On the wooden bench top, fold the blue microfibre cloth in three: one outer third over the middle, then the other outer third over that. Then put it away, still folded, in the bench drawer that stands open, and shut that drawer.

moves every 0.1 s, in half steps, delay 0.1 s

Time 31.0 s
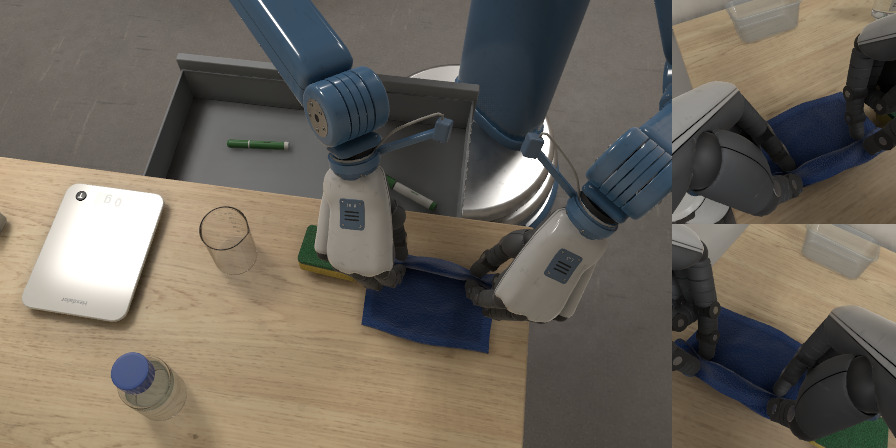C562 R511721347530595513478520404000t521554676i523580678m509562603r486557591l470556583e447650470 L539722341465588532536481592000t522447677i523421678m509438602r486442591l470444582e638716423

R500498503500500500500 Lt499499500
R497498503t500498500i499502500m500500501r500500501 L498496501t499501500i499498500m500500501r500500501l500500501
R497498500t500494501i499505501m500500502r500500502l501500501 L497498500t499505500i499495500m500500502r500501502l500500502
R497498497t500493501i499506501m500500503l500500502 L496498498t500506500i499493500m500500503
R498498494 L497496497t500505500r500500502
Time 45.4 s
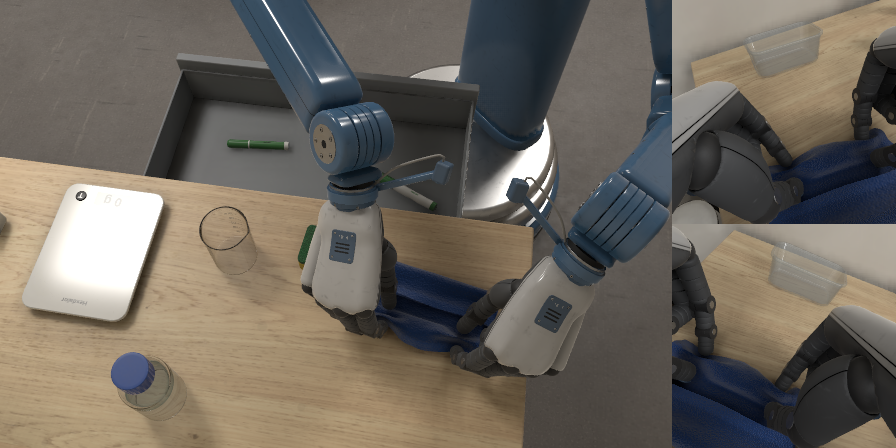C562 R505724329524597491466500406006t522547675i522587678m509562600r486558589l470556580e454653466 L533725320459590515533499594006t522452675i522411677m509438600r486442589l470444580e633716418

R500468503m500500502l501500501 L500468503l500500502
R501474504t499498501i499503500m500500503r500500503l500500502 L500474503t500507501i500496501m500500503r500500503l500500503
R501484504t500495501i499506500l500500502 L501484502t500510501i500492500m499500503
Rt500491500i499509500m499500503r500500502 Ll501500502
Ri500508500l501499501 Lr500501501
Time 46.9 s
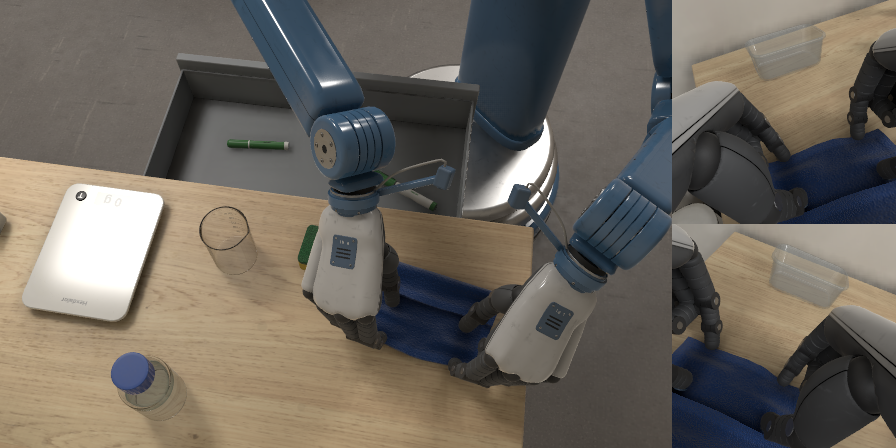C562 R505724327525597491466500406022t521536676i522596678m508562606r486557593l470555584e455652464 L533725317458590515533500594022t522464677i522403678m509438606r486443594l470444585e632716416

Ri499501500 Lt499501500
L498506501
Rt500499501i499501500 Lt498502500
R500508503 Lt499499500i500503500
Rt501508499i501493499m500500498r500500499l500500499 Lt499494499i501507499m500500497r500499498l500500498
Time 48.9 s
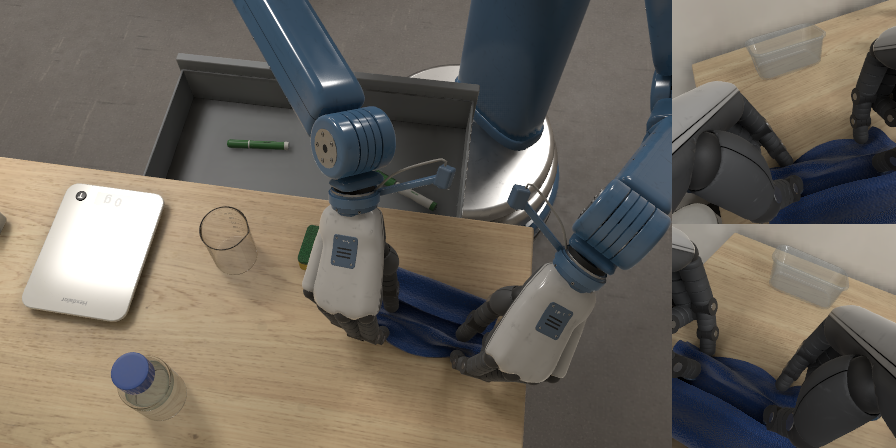C562 R506724327525596491466500406009t522544676i522589678m509561603r486558593l470556583e456653464 L533726317458590514533500594002t523449675i522415677m509438595r486441584l469442576e632716417

Rt500503500i500497500m500501501 Lt498505502m500503507r500501506l501503505
Rt500511497i501490497m500501497r500500497l501500498 Lr500500505l501503505
Rt501517495i502484495m500499495r500500496l501501496 Lt497506501i499499500m500500503r500500503l501502504
Rt500516495i502486495m500500495r500500496 Lt498504501i499500500m499497504r500500503l500499504
Rt501517494i503485494m500500495r500500496l501501496 Lt497504501i499501500m499499502l501499502
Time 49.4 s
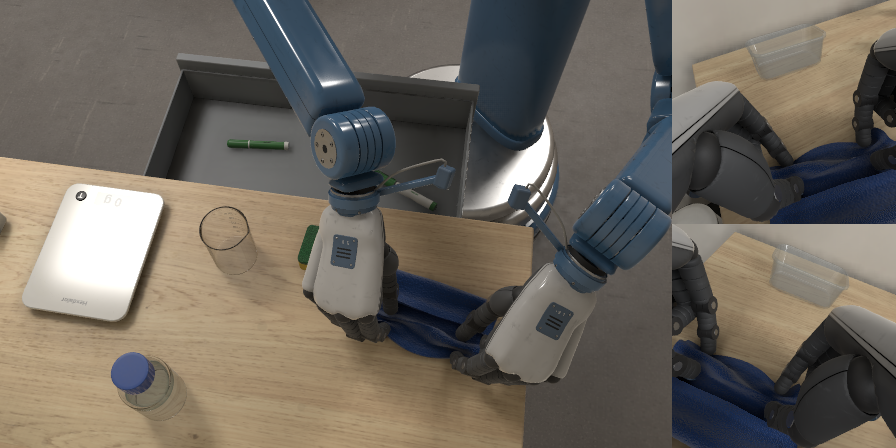C562 R505724327525597491466500406000t523552674i523580676m509562602r486557591l470556582e456653464 L533725317458590514533500594002t523450676i522413678m509441602r486443591l470446582e632716417

Rt501517494i503485494m500500495r500500496l501501497 Lt498500500i500503499m499498502l500499501
Rt501516495m500500496r500500496l501501497 Lt499495499i501507498m500499498r500500497l500499498
Rt501519493i503482493m500500496r500501496l500501497 Lt500490497i502512496m500500495r500500496l501500496
Rt501522492i503479492m500500496r500501496l500501497 Lt500483494i503517494r500500496l501499496
Rt501524490i503477490m500500496r499501496l500501497 Lt501477491i504522491m500500495r500500496l501499496
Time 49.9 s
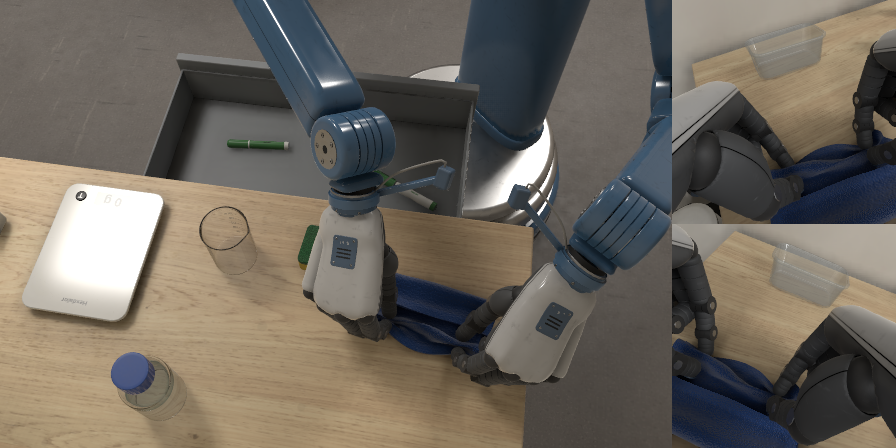C562 R505724327524597491466500406000t523556674i524578675m509562595r486557585l470558577e456653464 L533726318458590515533500594000t524447675i523420676m509438602r486443591l470444582e632716417

Rt502527489i504475489m500501496r499501496l500501497 Lt501473489i504525489m500500496r500500496l501499496
Rr499501497 Lt502472489i505525489m500500496r500499496
Rt502525490i504477490m500502498r500502498l500501498 Lm500500496r500499496l500499497
Rt502523491i504478491 Lt501473489m500500496r500499496l500499497
Rt501521492i503480492r500502499 Lt501475490i504523490m500500496r499499496l500499497
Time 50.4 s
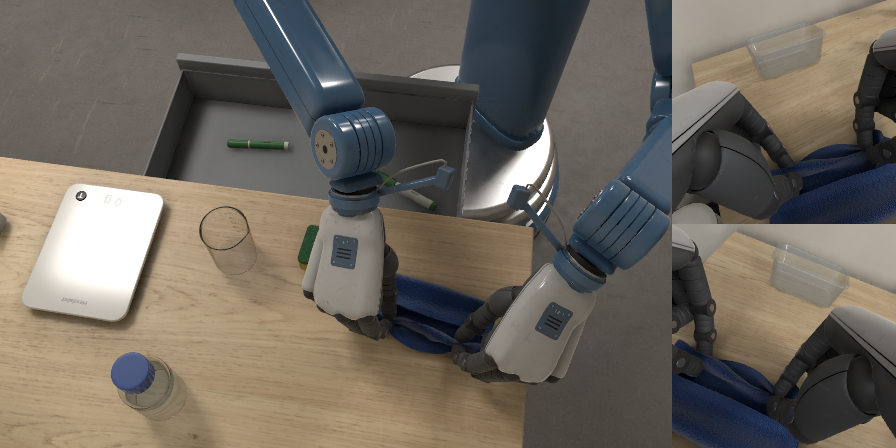C562 R505724327525597491466500406000t523556674i523577676m510563590r486559580l469559573e456653464 L533726318458590515533500594000t524445675i523422676m509438596r486442585l470443577e632716417

Rt501520493i503481493r499502499 Lt501478492i504520492m500500496r499499497l500499497
Rt501519493i503483493 Lt500481493i503518493m500499497r499498497
R500498503t500510496i502491496m499500503r500499502l501499502 Lt500482494i503516494m500499497l500499499
R500492503t499493500i499507500m499499506r500497509l501497507 Lt499484494i502515494m500498498r500498499l500499499
R500478503t498482502i498518502m500496511r500498508l502495509 Lt499485495i502514495r500498499
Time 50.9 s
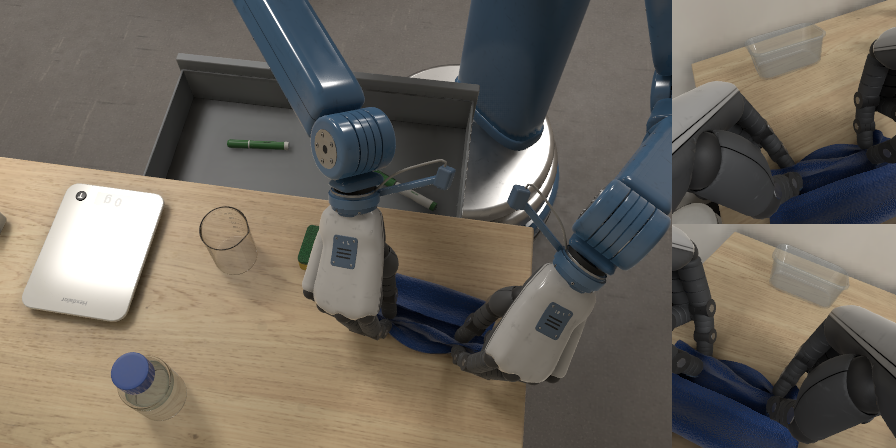C562 R505724327524597491466500406000t523555675i523578676m509564590r486561580l469560572e456653464 L533726318458590515533500594000t524445675i523422676m509437590r486440580l469441573e632716417

R500466503t499480502i498520502m500498512r500498511l501497509 Lt499486496i502513496
R500468503t499485502 Li502512496
R501480504t500495500i499505500m499502505r500499504 Lt499487496
R501490504t500499500m500501502r500500502l500500502 Lt499489497i502510497
Ri500499500 Lt499491497i501508497
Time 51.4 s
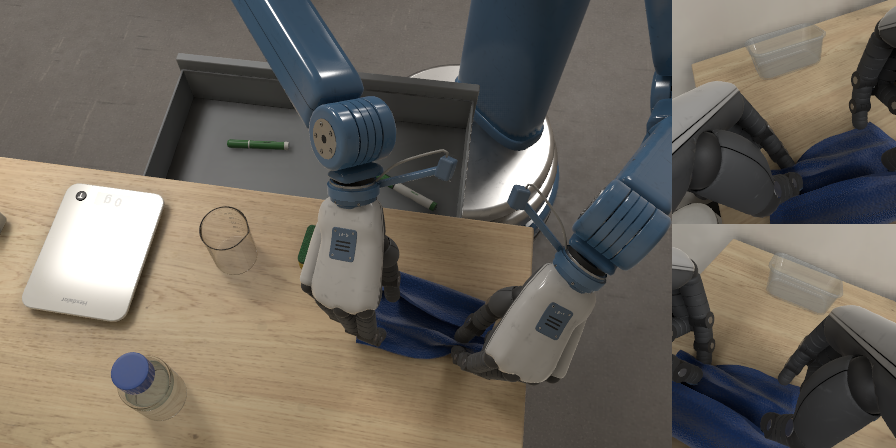C562 R505719327524597491466500406023t521535676i522598678m509562604r486557593l470555583e454650464 L533726317458590515533500594000t524445676i523422677m509436589r486439579l469440572e632716417

Rm500500501 Lt499493498i501506498
Lt498495499i500505499
R501496502 Lt498496499i500504499
Li500503499m500500501l501501501
Lt498497499i500503499m500501502r500501501l501501502
Lt498499500i500502500m500501504r500501503l501501503
R500500503t500501500 Lt498500500i500501500m500501505r500502505l501502504
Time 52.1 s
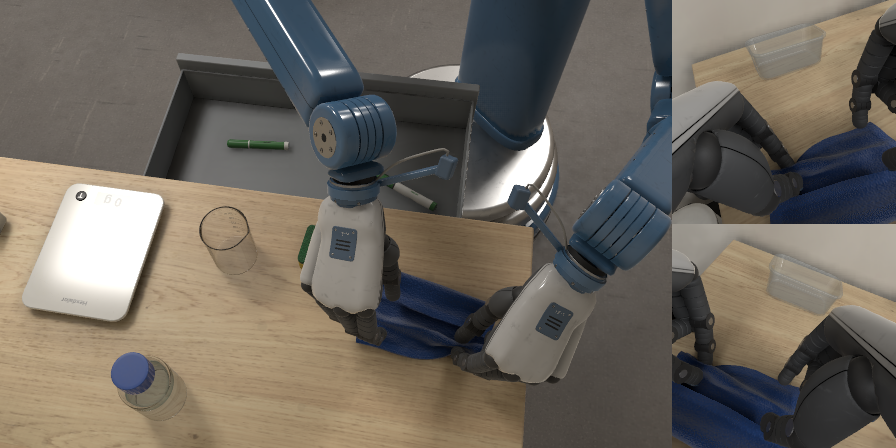C562 R505718327524597491466500406023t521535676i522598678m509562605r486557594l470555585e454649464 L533725317458590515533500594000t524445676i523420677m509436590r486439580l469441573e632716417

R500506500t500504500i500496500 Li500501500m500501506r500502505l501502505
R499514496 Lm500501506r500502505l501502504
R502520496t500500501i499500500 Lt498501500i500501500m500501505r500501504l501501504
R502522499t500507499i500493499m500500498r500500498l501501498 Lm500500504r500501504
R500520500t499500500i500499500m500500501r500500499l501500500 Li500501500m500500503l500500503
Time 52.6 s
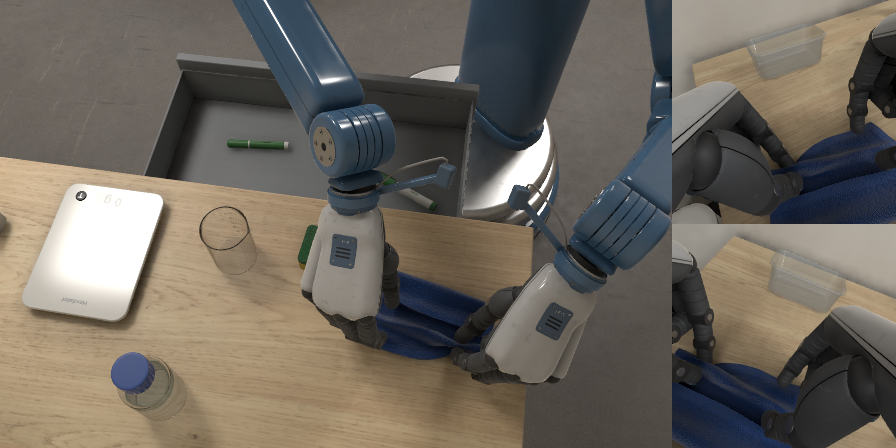C562 R505722326524597491466500406020t521538677i522596678m509562605r486557594l470555585e456651463 L533725317458590515533500594000t524446676i523419678m509438599r486442588l470444580e632716417

R498516501t500505499i500495499m500500499l500500499 Lm500500503r500500502
R500508503t501508498i501493498m500500496r500500496l500500497 Lr500500502
Rt501510498i501492498l501501496 Ll501500501
Rt501515496i502487496m500500495r500500496l501501496 Lm499500501
Rt500513497i501488497m500500496r500500496l501501496
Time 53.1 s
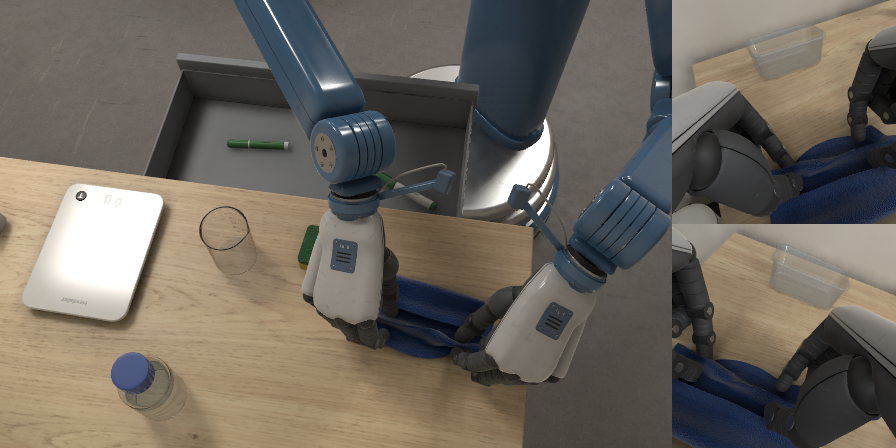C562 R505724326524597491466500406004t523548675i523585676m509562601r486557589l470556581e457652463 L533725317458590514533500594000t524446676i523419678m509438602r486442591l470444582e632716417

Rt501514496i502487496m500500496r500501496
Rt500509497i501492498m500500496r500501496l501501497 Lm500500501
Rt500511496i501490497m500500496r500501496l500501497 Lr500500501
Rt500509498i501492498m500500496r500501496l500501497 Ll500500501
Rt500511497i501490497m500500496r500501496l500501497
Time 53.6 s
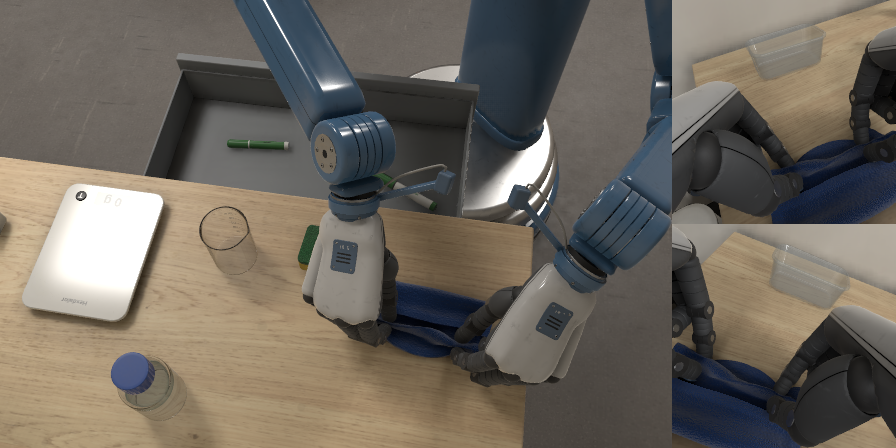C562 R505725325524597491466500406000t523555673i523578674m509562594r486558584l470558575e457652463 L533725317458590514533500594000t524446676i523419678m509438603r486442592l470444583e632716417

Rt500510497i501491497m500501496r499501497
Rt500512496i502489496r499502498l500501498
Rt500511497i501490497m500502498
Rt501520493i503482493r500502499
Rt502522492i504480492
Rt502526489i504475489
Rt502527489
hold
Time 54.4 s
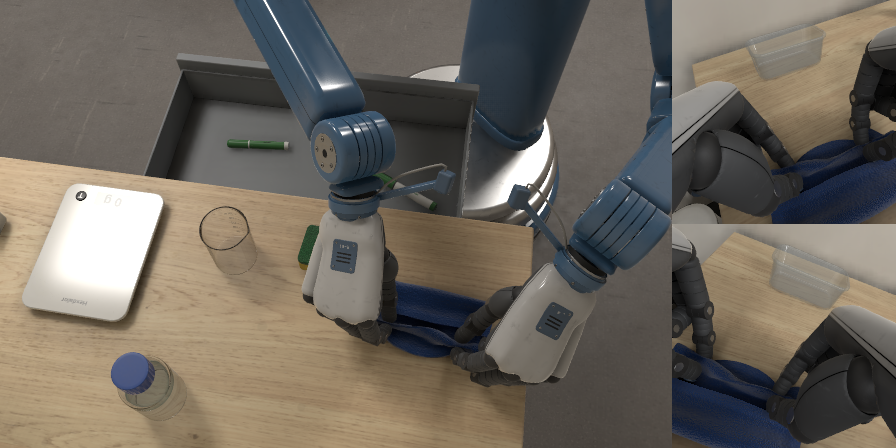C562 R505724325524597491466500406000t523556674i523578675m510564589r486561580l469559572e457652463 L533725317458590514533500594000t524446676i523419678m509438603r486442592l470444583e632716417

Rt502526490i504476490
Rt502524490
Rt502523491i504478491
Rt502521492i504480492
R500500503t501518494i503483494 L501500504
R499492506498500501500t501516494i503484494 L502492509497500500500
R502478509494502502500t500515495i502485495e494504505 L503478513493498501500
R503460513490504503500t500514496i502487496 L505460519490496503500
R508452522488504504500t500512496i501489496 L508452529488494504500
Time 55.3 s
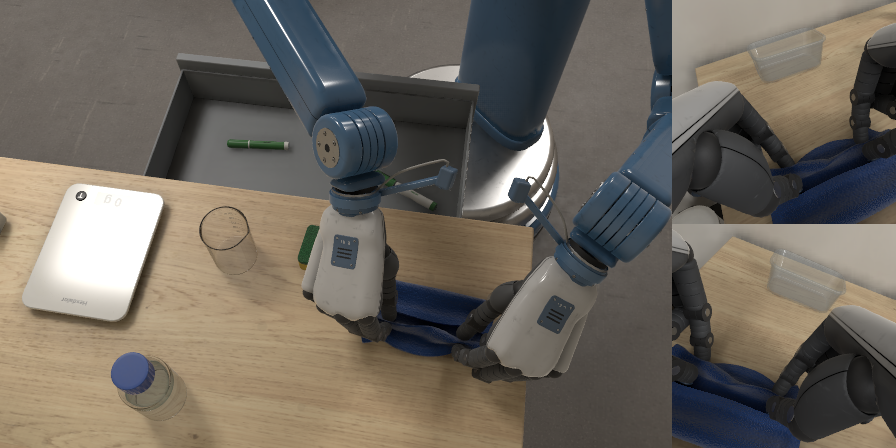C562 R505722326523597488465497406000t523555675i524578676m510564589r486561580l469559572e456652464 L533723318458590511532503595000t522447676i523419678m509438604r486442592l470444583e633717418

R512456534488502504500t500511497i501491497 L513456541488494504500
R514480540493502503500t500508498i501493498 L515478544
R513508536500500500500t500505499i501495499 L514506540500500500500
R510526525506498498500t499504499i500497499 L510524528504502499500
R504524512507498497500t499503499i500498499m500499501r499500501l500500501 L504524512506504498500
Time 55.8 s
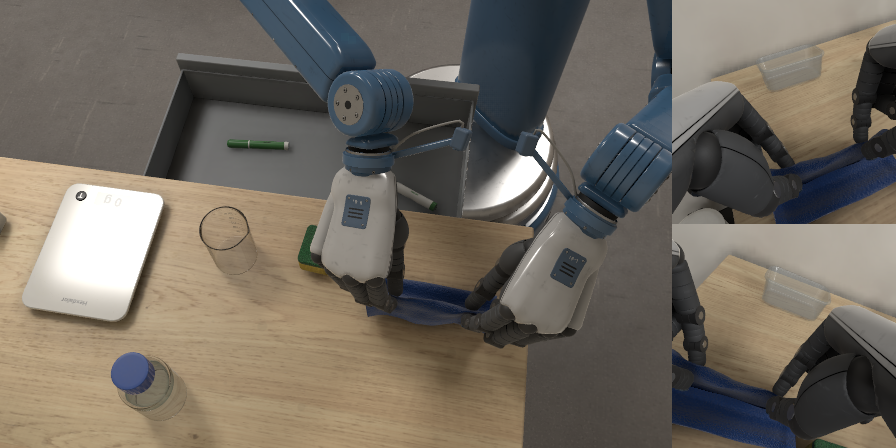C562 R508717333520596482464490407000t523555676i523578677m510564589r486561580l469559572e448652470 L536718327456590504529510595000t522447676i523419678m509438604r486442592l470444583e636718428

R501514504506498498500t499502500i500499500m500499504r500499503l501499503 L501516502506504498500
Rt499501500i500500501m500499505r500499504l501499504
Rt499500500m499499506r500499505l501498504
Rm499499506r500499505l501499504
Rt500501500m500499505r500499504l501499504
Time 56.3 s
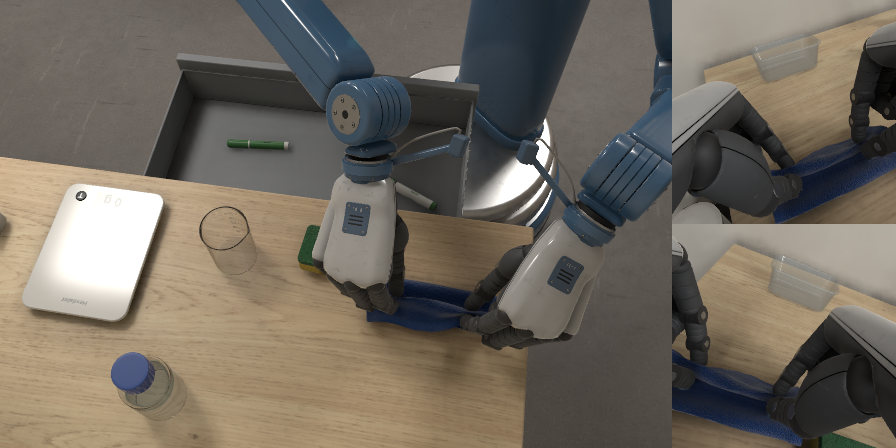C562 R508720334522596485465493407000t522555676i523579678m509562595r486559585l469557577e449653470 L536721328457590508531506595000t522447676i523419678m509438604r486442592l470444583e637718429

Rm500500504r500499504l501499503
Rt500501500m500500503l501499503
R501500502m500500503r500499502
Rr500499502l500500502
Rm500500502
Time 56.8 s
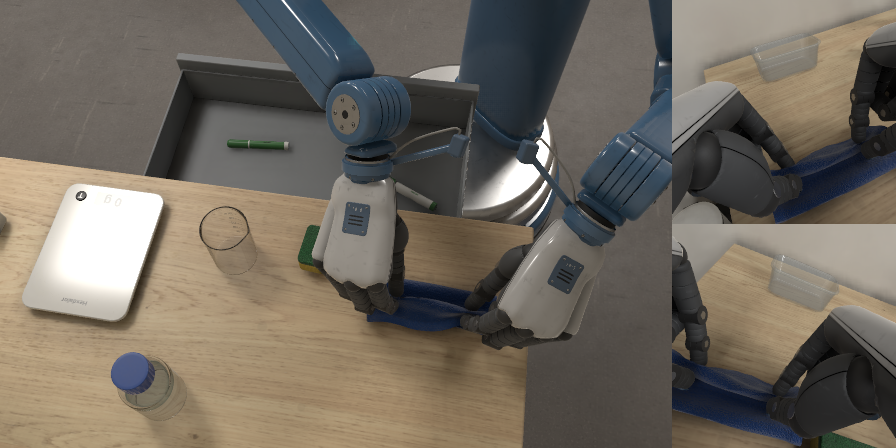C562 R508720334522596485465494407000t522555677i523579678m509562601r486558590l470556581e449653470 L536721328457590508531506595000t522447676i523419678m509438604r486442592l470444583e637718429

hold
Rr500500501
Rm500500501
R499496506t500498500i500501500r500500501l501500501 L501498504t500502500i500499500m500500501
R499496508t500494500i499505500m500500502r500500502l501500502 L502498506t499505500i499496500r500500501l500500501
R500496510t500492500i499507500m500500502 L502496509t499506500i499494500m500500502
R503496510 L503496510
R504496515 L504496515
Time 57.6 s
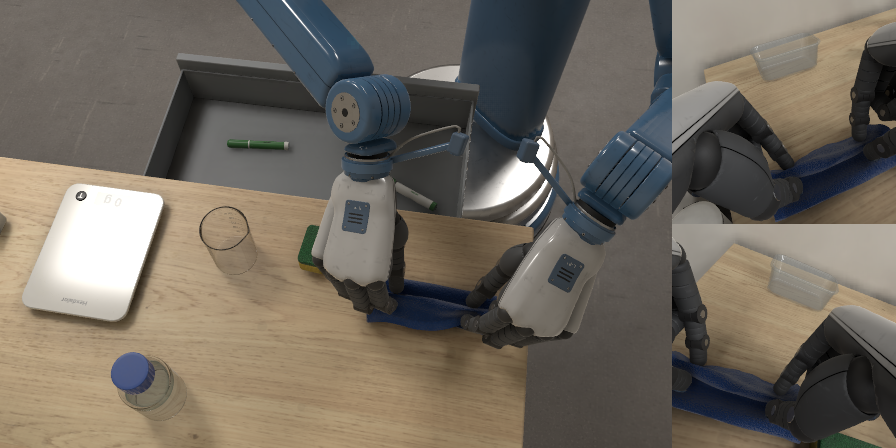C562 R508720335522596485465493407001t521550677i522583678m509562605r486557593l470556584e448653470 L537721329457590508531506595002t521451676i522417678m509438605r486442593l469444584e637718429

R506496521 L508496522
R508498529 L509496531
R512496534 L510496535
R513496536 L512496537
R512496534e490512516 L513496536
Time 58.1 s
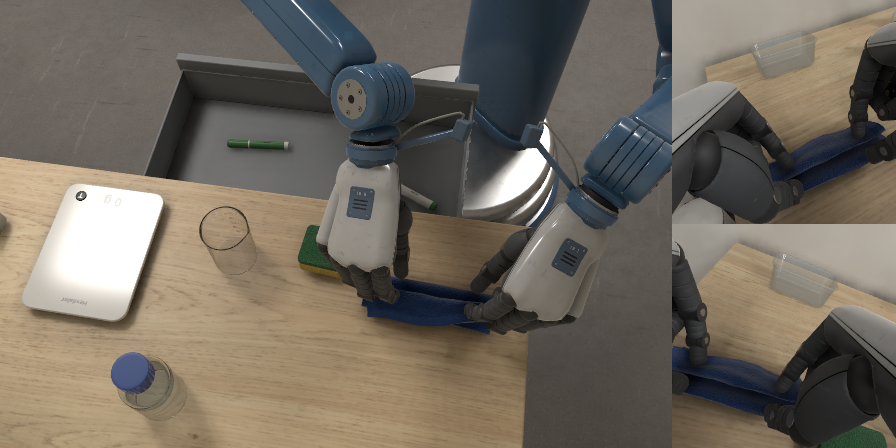C562 R510719340522596485465493407006t521547677i522586678m509562605r486557593l470556584e445654473 L539721334457590508531507595006t521453676i522414678m509438606r486442593l469444584e639718435

R511496530 L511496532
R509494524 L507494525
R504494515500498500500 L504494515
hold
hold
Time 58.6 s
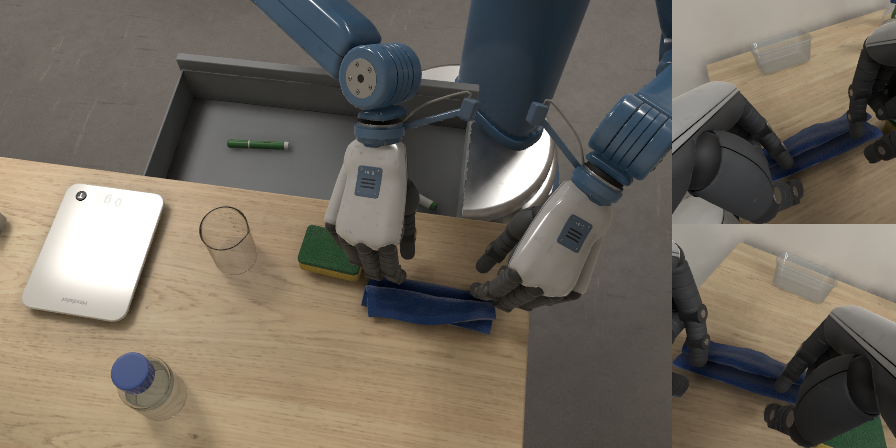C562 R512719346522596484465493407006t521547677i522586678m509562605r486557593l470556584e443656476 L541720341456590508531507595006t521453676i522414678m509438606r486442593l469444584e641718441

hold
hold
hold
R503496503
hold
hold
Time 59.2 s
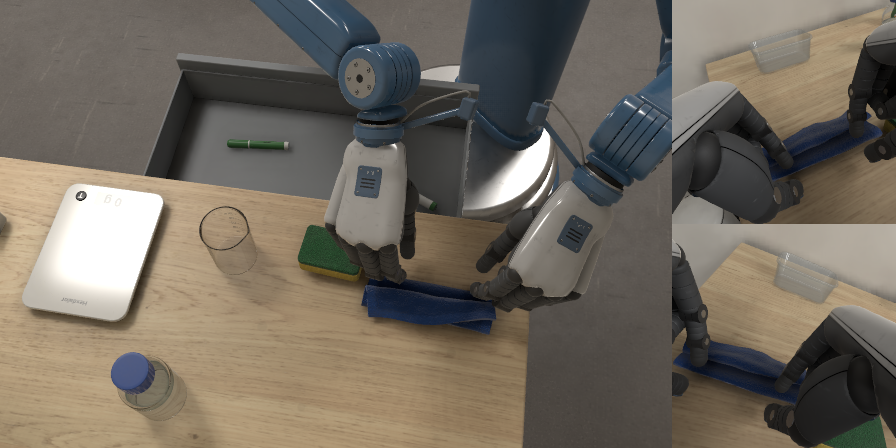C562 R513718346522596485465493407006t521547677i522586678m509562605r486557593l470556584e443656476 L541720341457590508531506595006t521453676i522414678m509438606r486442593l469444584e642718441

hold
R501486504502500499500t500497500i500503500 L500488503502500499500t500504500i499496500
R500476503506500498500t500493500i499507500 L500476500504502499500t500507500i499493500
R495464491512496496500t500492500i499509500 L495464491510506497500t500508500i499491500e493492431
R490460478521494494500t500494500 L492462481519510495500
R483470457527492491500 L486472460527514491500
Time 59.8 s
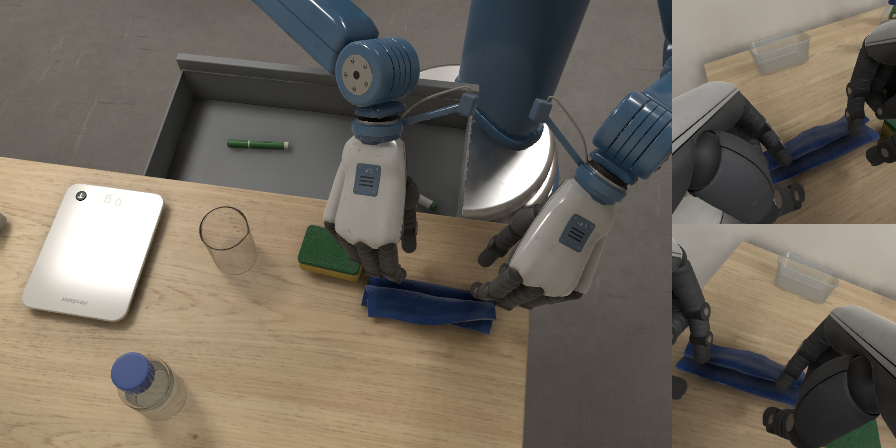C562 R512715346524597489466498406015t521541677i522592678m509562605r486557593l470556584e443652474 L541716340458590512532503595015t521459676i521409678m509438606r486442593l469444584e641717435

R480486444531492491500 L482486445530514489500
R481496441528492490500 L479494442527514489500
R481496448524494491500 L483494450524512491500
R488496469516496495500 L488494466516510495500i501500500m499500500
R494494487506498498500 L492494481509506495500
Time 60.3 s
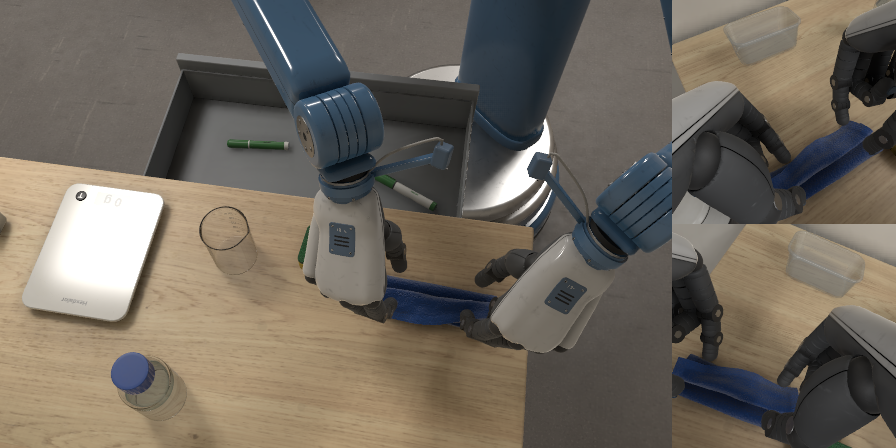C562 R508712333532593516474525407019t521538677i521595678m509562605r486557593l470556584e458642459 L537713329468587538543477587019t521462676i521405678m509438606r486442593l469444584e637708403

R497494500 L496496495503502497500
hold
hold
L501498502i500499500
hold
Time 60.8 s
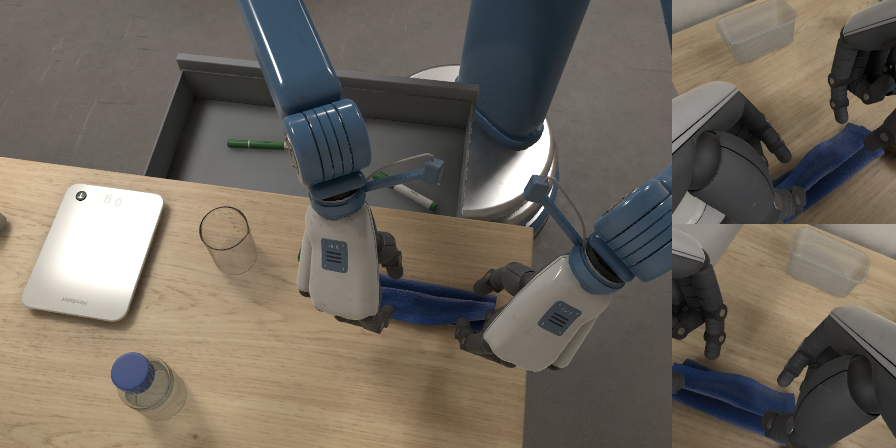C562 R507711332533592519475528407019t521538677i521595678m509562605r486557593l470556584e462641457 L536713326471585543545472585019t521462676i523406678m508438606r486442593l469444584e635706397

hold
L508500504
R501498504500500500500 L516502507
L529508510498500501500
L537512511
